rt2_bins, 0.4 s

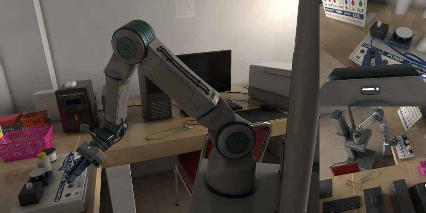R 560 122 81, 41 76 -50, 88 -48 -1, 11. Base. Camera 69 629 486, 29 -91 -29, -96 -28 -8

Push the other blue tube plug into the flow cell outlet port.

0 128 128 118 128 128 128 254 128 128 128
